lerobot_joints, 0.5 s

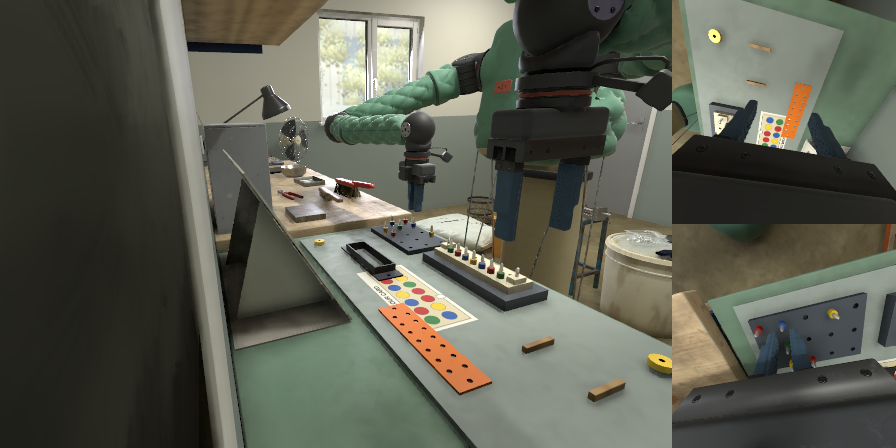R joints 69 29 -86 115 -110 92 -83, 618 30 946, 0 0 -100, 21 98 0, 18. L joints 89 53 -94 73 -89 86 99, 921 513 1073, 0 0 -100, 98 -20 0, 72. Torso joints 782. Base. Camera 1299 706 1193, -50 -81 -30, -84 54 -3
{"right_j1.pos": 68.8, "right_j2.pos": 28.5, "right_j3.pos": -86.1, "right_j4.pos": 114.9, "right_j5.pos": -110.4, "right_j6.pos": 91.6, "right_j7.pos": -82.7, "right_grip.pos": 16, "left_j1.pos": 89.4, "left_j2.pos": 52.6, "left_j3.pos": -93.5, "left_j4.pos": 73.0, "left_j5.pos": -89.4, "left_j6.pos": 85.5, "left_j7.pos": 98.8, "left_grip.pos": 65, "t1.pos": 781.9, "forward.pos": 0.0, "left.pos": 0.0, "turn_left.pos": 0.0}

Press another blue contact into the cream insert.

{"right_j1.pos": 66.9, "right_j2.pos": 28.7, "right_j3.pos": -87.8, "right_j4.pos": 113.7, "right_j5.pos": -112.8, "right_j6.pos": 89.7, "right_j7.pos": -83.5, "right_grip.pos": 16, "left_j1.pos": 89.4, "left_j2.pos": 52.6, "left_j3.pos": -93.5, "left_j4.pos": 73.0, "left_j5.pos": -89.4, "left_j6.pos": 85.5, "left_j7.pos": 98.8, "left_grip.pos": 65, "t1.pos": 782.0, "forward.pos": 0.0, "left.pos": 0.0, "turn_left.pos": 0.0}
